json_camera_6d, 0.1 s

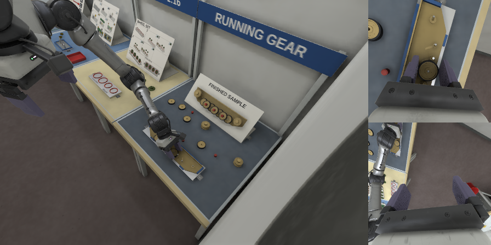R -281 -64 380, 1 62 78, -26 76 -60, 94. L -44 143 872, 41 82 40, -63 57 -53, 47. Base. Camera 799, 5 -65 -76
{"right": {"position": [-0.281, -0.064, 0.380], "rotation": [0.966, 0.198, -0.164, -0.257, 0.756, -0.602], "gripper": 0.094}, "left": {"position": [-0.044, 0.143, 0.872], "rotation": [0.661, 0.040, -0.750, -0.630, 0.572, -0.525], "gripper": 0.047}, "base": [0.000, 0.000, 0.000]}

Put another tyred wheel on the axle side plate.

{"right": {"position": [-0.281, -0.064, 0.380], "rotation": [0.966, 0.198, -0.164, -0.257, 0.756, -0.602], "gripper": 0.094}, "left": {"position": [-0.044, 0.143, 0.872], "rotation": [0.661, 0.040, -0.750, -0.630, 0.572, -0.525], "gripper": 0.057}, "base": [0.000, 0.000, 0.000]}
